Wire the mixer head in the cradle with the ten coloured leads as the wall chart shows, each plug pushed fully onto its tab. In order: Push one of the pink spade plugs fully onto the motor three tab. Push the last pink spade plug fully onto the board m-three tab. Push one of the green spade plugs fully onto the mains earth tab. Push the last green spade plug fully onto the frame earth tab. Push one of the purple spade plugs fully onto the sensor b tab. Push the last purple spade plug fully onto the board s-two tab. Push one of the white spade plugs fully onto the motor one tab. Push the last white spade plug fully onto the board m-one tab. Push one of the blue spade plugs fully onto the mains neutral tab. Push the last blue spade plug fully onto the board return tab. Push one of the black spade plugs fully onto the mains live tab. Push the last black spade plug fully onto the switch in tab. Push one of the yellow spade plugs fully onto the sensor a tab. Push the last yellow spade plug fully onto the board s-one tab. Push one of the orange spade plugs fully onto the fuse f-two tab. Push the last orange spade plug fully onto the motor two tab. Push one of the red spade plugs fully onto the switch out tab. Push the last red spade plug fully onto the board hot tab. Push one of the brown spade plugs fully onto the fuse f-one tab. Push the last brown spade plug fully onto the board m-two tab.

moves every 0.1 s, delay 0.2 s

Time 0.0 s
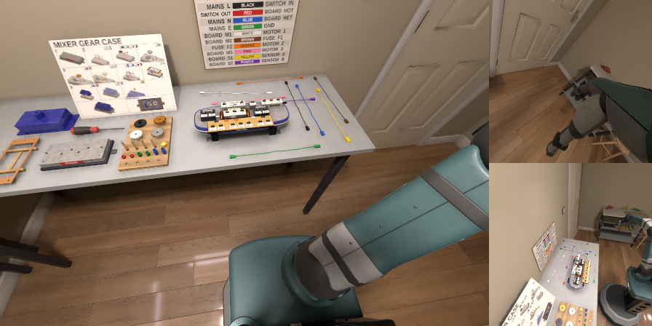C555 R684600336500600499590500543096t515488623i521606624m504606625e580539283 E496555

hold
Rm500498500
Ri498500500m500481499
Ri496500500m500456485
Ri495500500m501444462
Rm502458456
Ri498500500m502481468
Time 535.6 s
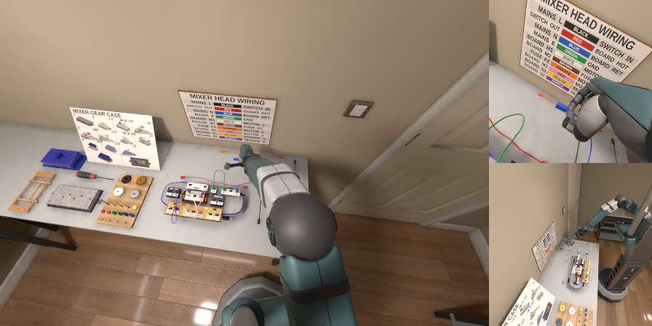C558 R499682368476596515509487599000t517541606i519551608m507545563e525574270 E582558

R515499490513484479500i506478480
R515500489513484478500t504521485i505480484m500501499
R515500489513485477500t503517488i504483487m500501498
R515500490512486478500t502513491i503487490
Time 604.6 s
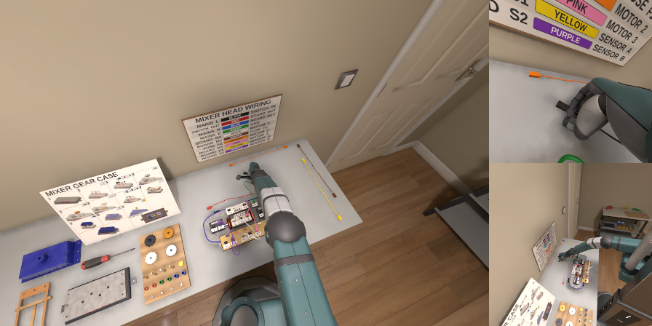C558 R509734378473596506522500597000t518543606i518557608m506543575e529626280 E582558

Rt503518486i504481487m500500497
Rt505525478i506474480m500500497
Rm500500497
Rm500500497
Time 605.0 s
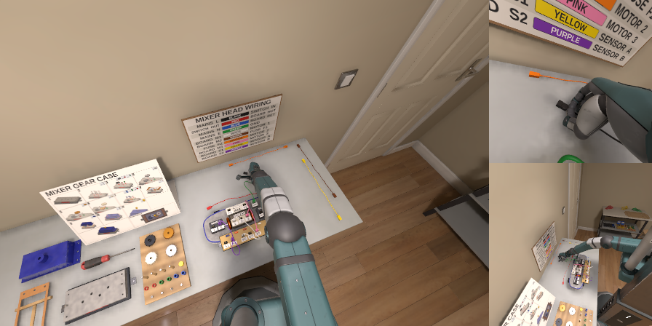C558 R509734378473596506522500597000t518545606i519556608m506544572e529626279 E582558

Rm500500497
Rm500500497
Rm500500497
Rm500500497
Rm500500497
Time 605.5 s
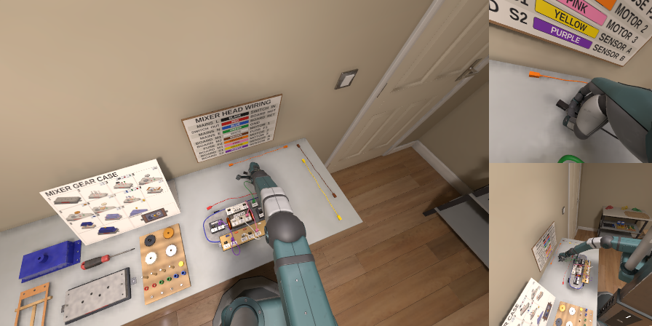C558 R509734378473596506522500597000t518545606i519556607m506544568e529627279 E582558

Rm500500497
R500499499m500501498
R500494499m500501498
R501487500t505524480i505477483
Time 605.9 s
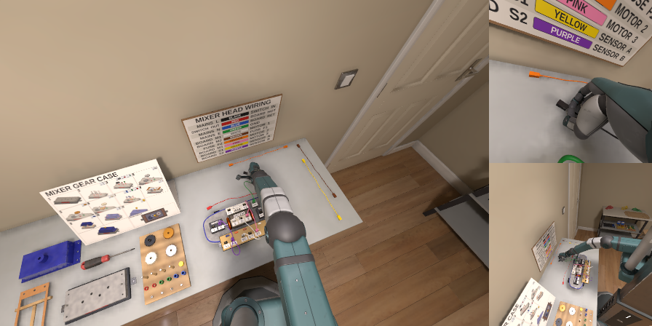C558 R509734377473596506522500597000t518545606i519556607m506544564e528626279 E582558

R502479500t504521484i504480486m500501498
R503474499t503517487i503483489m500501498
R503473498500501500500t502514490i502486492m500501498
R504476498t502513491i502488493m500500499
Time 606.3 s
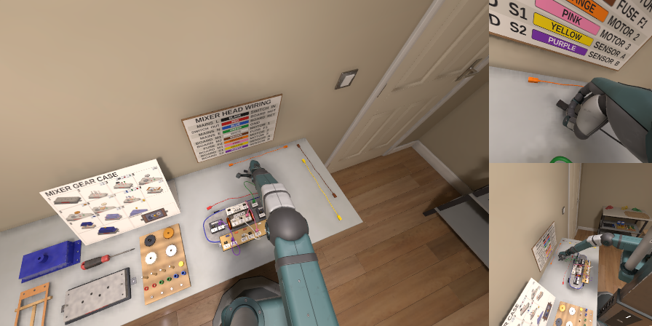C558 R509727377473596506522500597000t518544606i519556607m506545562e529620280 E582558

R504480498m500500501
R503483498
R503487498
R502491499i502487492
